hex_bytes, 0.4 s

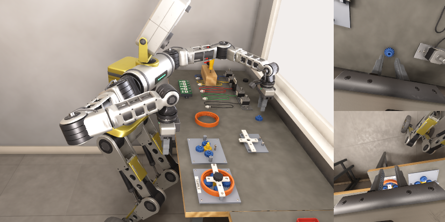R 18 612 778, 0 100 0, -11 0 99, 30. L 517 695 1248, 0 100 0, -6 0 100, 30. Base. Camera 773, 2 51 86, 100 -4 0

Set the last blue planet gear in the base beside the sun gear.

800800800800800800BB07E5805904800800800B9D800800800
